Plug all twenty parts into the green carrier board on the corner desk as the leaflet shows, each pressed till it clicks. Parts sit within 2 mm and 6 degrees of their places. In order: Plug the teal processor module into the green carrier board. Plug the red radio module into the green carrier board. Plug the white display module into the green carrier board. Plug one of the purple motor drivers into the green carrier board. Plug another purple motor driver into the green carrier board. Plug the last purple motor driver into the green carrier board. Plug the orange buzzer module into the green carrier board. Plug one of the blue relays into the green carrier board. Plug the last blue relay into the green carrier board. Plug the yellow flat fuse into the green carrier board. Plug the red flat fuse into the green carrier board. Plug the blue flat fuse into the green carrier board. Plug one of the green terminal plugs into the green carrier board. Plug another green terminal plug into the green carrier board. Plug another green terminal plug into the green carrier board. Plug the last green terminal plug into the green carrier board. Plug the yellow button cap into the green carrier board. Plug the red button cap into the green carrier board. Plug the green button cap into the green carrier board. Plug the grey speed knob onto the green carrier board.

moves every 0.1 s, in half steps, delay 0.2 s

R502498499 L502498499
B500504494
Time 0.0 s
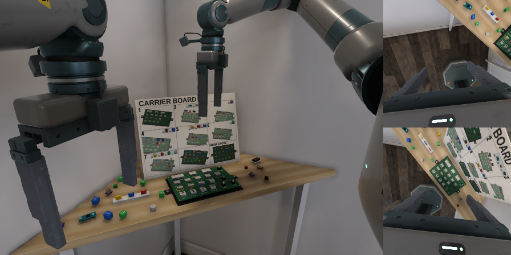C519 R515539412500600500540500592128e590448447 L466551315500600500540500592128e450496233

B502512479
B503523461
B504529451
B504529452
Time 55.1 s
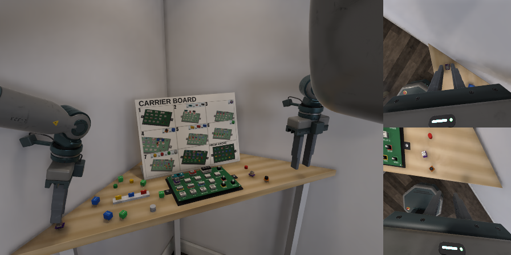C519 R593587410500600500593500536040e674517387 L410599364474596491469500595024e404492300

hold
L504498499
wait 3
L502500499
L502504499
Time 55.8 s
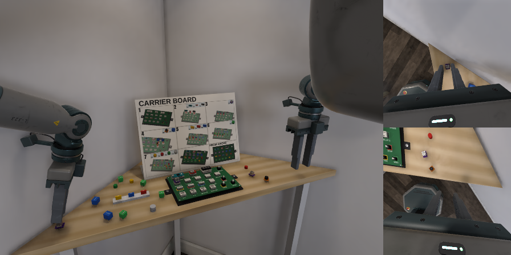C519 R593588410500600500593500536040e674517387 L411599364473596491469500595024e404492300

L500514500
L502526499
L502530499
L502528499
hold
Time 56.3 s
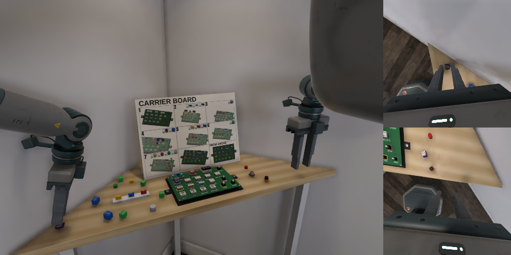C519 R593587410500600500593500536040e674517387 L410602365474596491469500595024e404493301

hold
hold
L500498497502500499476
hold
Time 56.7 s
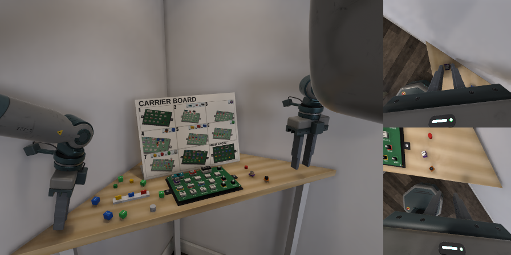C519 R593588410500600500593500536040e674517387 L411605365474596491469500595024e405495302

hold
hold
hold
hold
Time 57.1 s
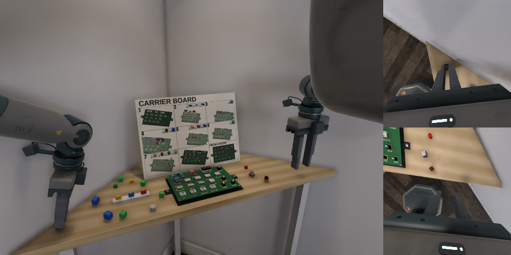C519 R593587410500600500593500536040e674517387 L410605364474596492469500595011e405495301

L506482501500496500500
L511464504500488500500e498484514
L526436515500470500500
L546424525498448501500
L573434540500422500500
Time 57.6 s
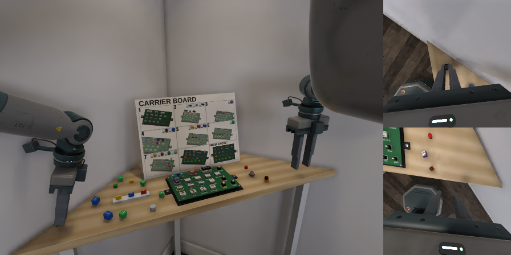C519 R593587410500600500593500536040e674517387 L411602365474596491466500594011e405494301

L593456550498400501500
L607480559499388498500
L614492565499382498500
L618498567500380500500
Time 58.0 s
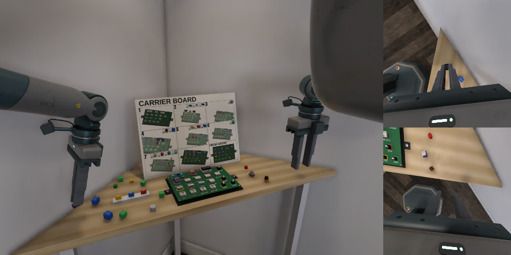C519 R593588410500600500593500536040e674517387 L423592372481596481427500569011e407493310

L619498565500378500500
L619498565501378502500
L618498567501378502500
L618498567500378500500e543532538
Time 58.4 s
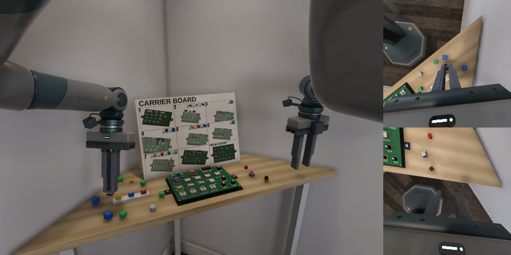C519 R593588410500600500593500536040e674517387 L443592384499596473400500506011e416501324

L618498567502378499500
L618498567502378499500
L618498567502378499500
L618496567502376499500
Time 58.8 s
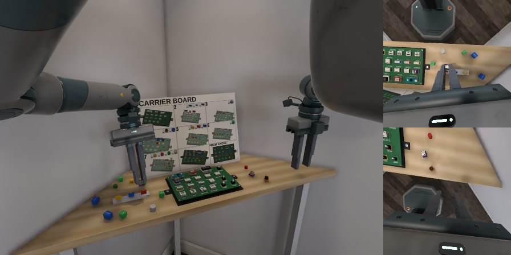C519 R593588410500600500593500536040e674517387 L462592395516596478421500439011e424507331

L617498565500378500500
L611498561500382500500
L599500555500390500500
L579508545502408499500
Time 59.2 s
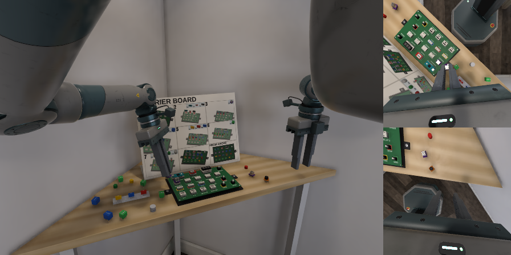C519 R593588410500600500593500536040e674517387 L482592407526596494480500402011e429513333

L560518533502430499500
L533524518502458499500
L518526507
hold
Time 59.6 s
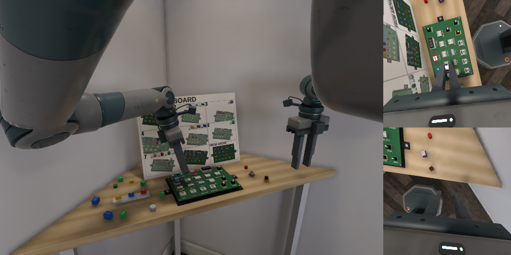C519 R593588410500600500593500536040e674517387 L495594415526596508530500405011e436520335

L500508497500498500500
hold
hold
L499498498
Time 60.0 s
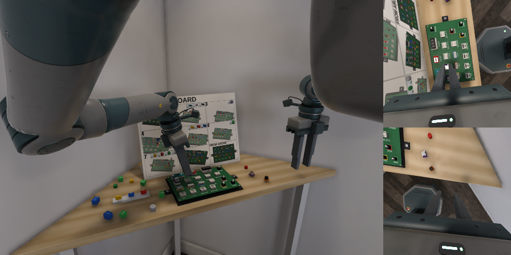C519 R593588410500600500593500536040e674517387 L496597415525596510536500407011e438522334

hold
L499502498
L499510498
L499518496
L499520496
L498516494
L494510495
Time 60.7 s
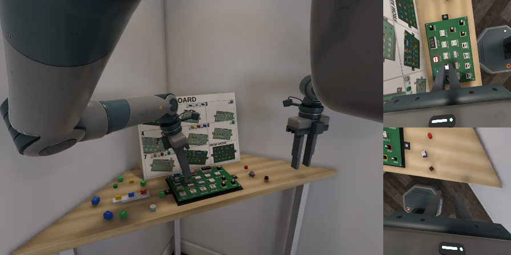C519 R593588410500600500593500536040e674517387 L496599415525596509536500407011e439523334

L492508493
L498508494
L502504496
L508504497
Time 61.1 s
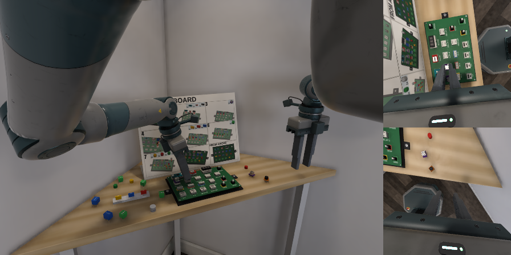C519 R593588410500600500593500536040e674517387 L496601415526596511536501407011e439524333

L509504498
L505508496500500500500
L504510495
hold
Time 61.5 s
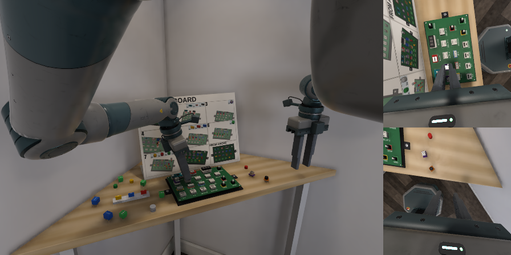C519 R593588410500600500593500536040e674517387 L496601415525596510536500407011e440524334

hold
hold
L501512494
L501514494
L501518494
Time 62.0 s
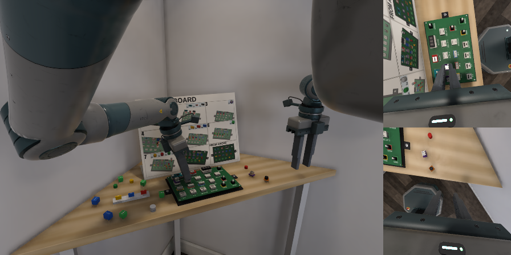C519 R593588410500600500593500536040e674517387 L496601415525596511536501407011e440524334

L501520494
hold
hold
L502508496
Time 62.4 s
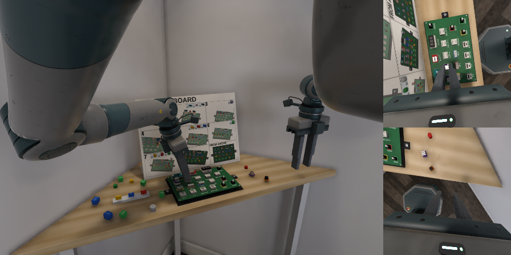C519 R593588410500600500593500536040e674517387 L496601415526596511536501407011e440524334

L502500496498500501510
L502498496498500501508
hold
hold
R498496497500498500493 L499492498
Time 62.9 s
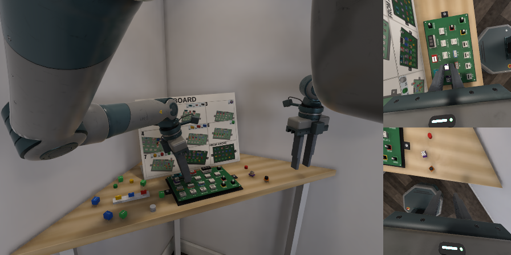C519 R593588410500600500593500536040e674517387 L496602415525596510536500407019e440524334

R490498503500496500500 L498480497500504500500
R474500512500492500486 L496462495500510500500
R448506527500486500500 L490438487498528501500
R420514540500478500500 L484424479500550503510
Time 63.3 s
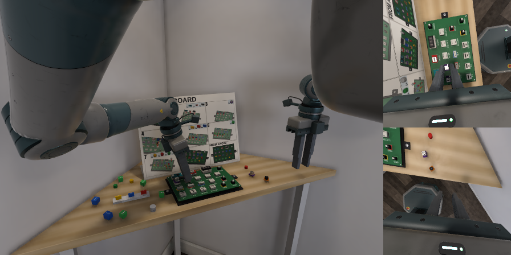C519 R593587410500600500593500536033e674517387 L496601415525596510535500407019e440524334

R391528555500470500500 L475434466499576506500
R375540567500466500500 L470456457499598506511
R375548567501466502500 L464480449499610506500
R389548559503468500500 L461492449501616504500
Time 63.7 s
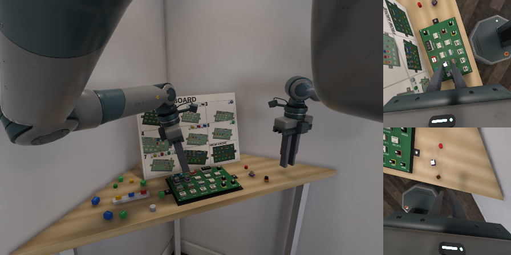C519 R581590417500600499589500547024e662521393 L494590412525597504512501401029e435517336

R417540543503476500500 L459496446502618506500
R446528528503484500500 L461496444502618506500
R471516514 L462498443505618506500
R489506506501496502500 L465498446505618504500
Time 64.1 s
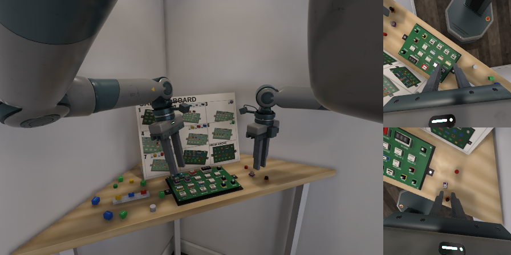C519 R562598427501600499578500562024e642525399 L488588404519598489449501414040e432511338

L463498445505618504500
L460498447507618502500e471464492
L462498446506618501500e468466484
L460498447506618501500
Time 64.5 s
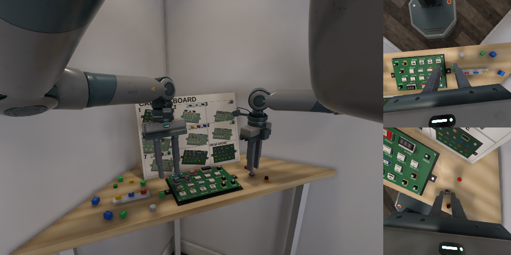C519 R558600429500600499576500565024e638526400 L482588395506598484406500466040e429506338

L462498446504618499500
L462498446506618498500
L462498446505618496500
L463500445504618495500
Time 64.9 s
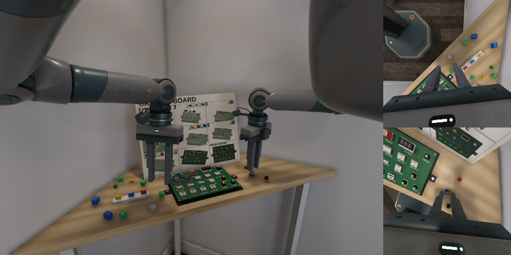C519 R558600429500600499576500565024e638525400 L475588387495599487406499534040e423501334

L462500446502618493500
L462498446501618494500
L462498446501618494500e456458445
L463498445500616493500e459456446
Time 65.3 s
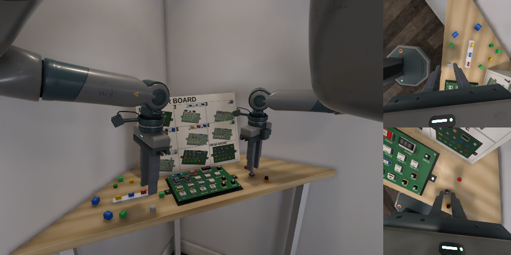C519 R558600429500600499576500565024e638525400 L469588378491600495450499586040e415495326

L463498448500616493500e461454444
L463498448497618492500
L463498448495618494500
L463498448495616494500
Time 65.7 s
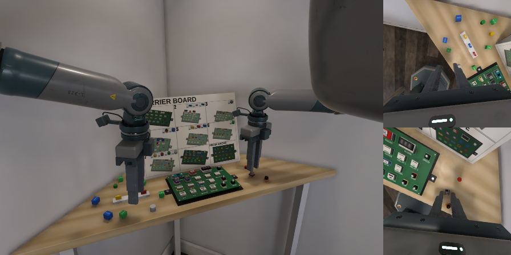C519 R558600429500600499576500565024e638525400 L462588369494600501516500599040e407488316

L467498452495608496500
L472498459495596496500
L480498470496574498500
L487498480497550500500e495484494
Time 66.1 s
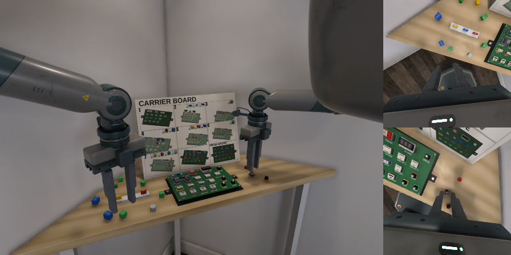C519 R558600429500600499576500565024e638525400 L456588360499600502574500567040e402482306

L493498488498528501500e498490501
Le499492506
L502498496500504500500
hold
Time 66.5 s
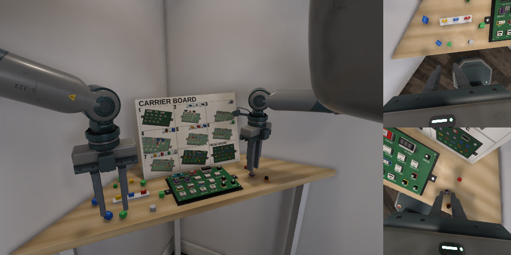C519 R558600429500600499576500565024e638526400 L453588356500600500593500537040e401479303

hold
L502498499
hold
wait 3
R503500498
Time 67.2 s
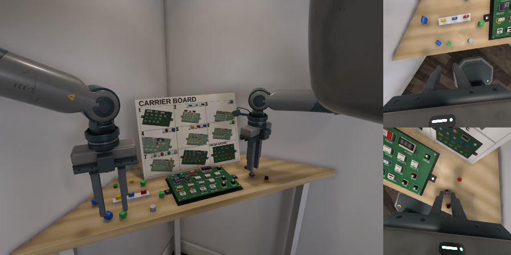C519 R558600429500600499576500565024e638526400 L453588356500600500593500536040e401478303

R503504498
R502514499
R502526499
R502530499
R503526500e493504498
R503514500e496500501
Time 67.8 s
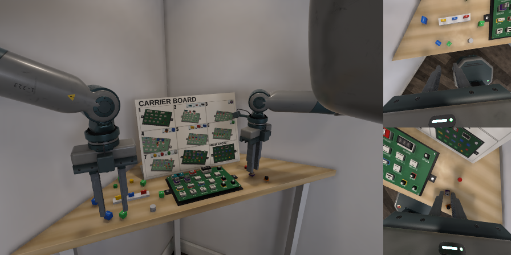C519 R558602429500600499576500565024e638526399 L453588356500600500593500536040e401478303

Re497498502
R502500499
R502500499502500499476
hold
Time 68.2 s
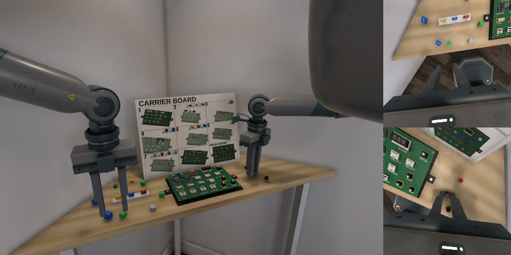C519 R558606429500600499576500565024e637527399 L453588356500600500593500536040e401478303

hold
hold
hold
hold
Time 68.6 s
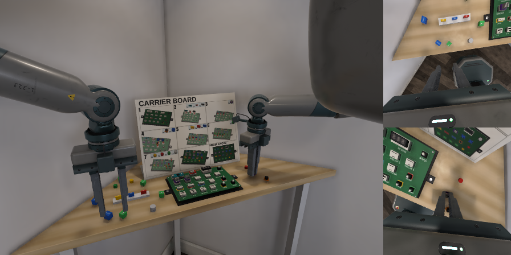C519 R558606429501600500576500565011e637527399 L453588356500600500593500536040e401478303

R493482498501508502500
R484462495501520502500
R463436490500542500500
R443422488498562501500
R421434485498584501500
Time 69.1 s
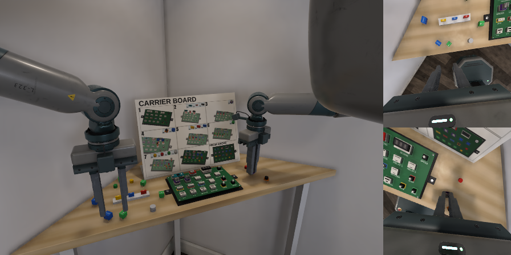C519 R557603429500600501580500560011e637527399 L453588356500600500593500536040e401478303

R408458481500598500500
R398482477499606498500
R393492478500608500500e384534475
R393496478500608500500e383530471
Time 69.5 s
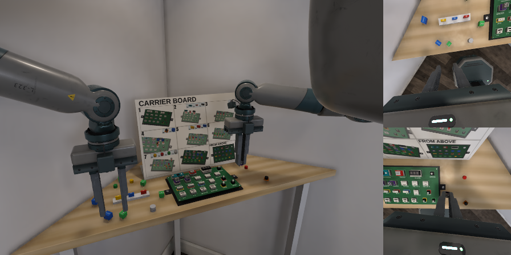C519 R543593426500600500599500516011e626529399 L453588356500600500593500536040e401478303

R394498479503608500500e382526466
R396500478502608499500e379524459
R396500478503608500500e381518455
R406510478501600502500e392514453
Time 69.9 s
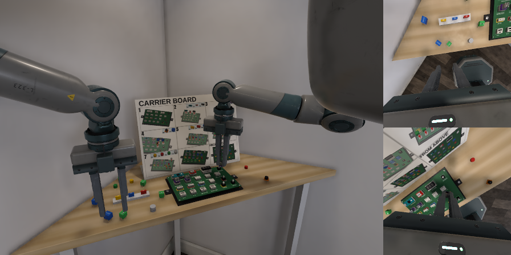C519 R525593423500600499589499454011e607535394 L452588356500600500593500536040e401478303

R420518483501588502500
R443526488501568502500
R461526492503546500500
R481518494503524500500
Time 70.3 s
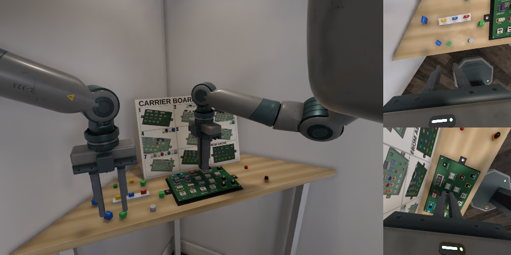C519 R509595419500600499550499414011e588538386 L452588356500600500593500536040e401478303

hold
hold
hold
hold
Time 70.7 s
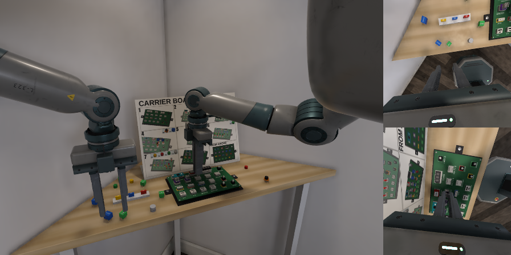C519 R505598419500600500537500407011e582539383 L453588356500600500593500536040e401478304

hold
R503496500
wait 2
R504504499500502500500
R504512499
R503518498
R503518498
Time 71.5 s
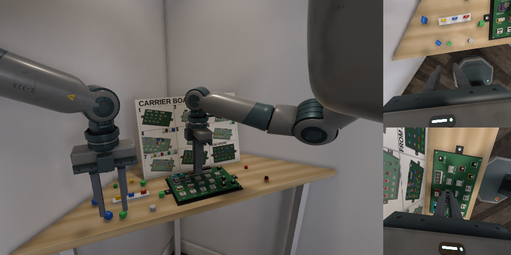C519 R506598419500600500536500407011e583539383 L453588356500600500593500536040e401478303

R506514498
R510510500
R510508500
R506510498
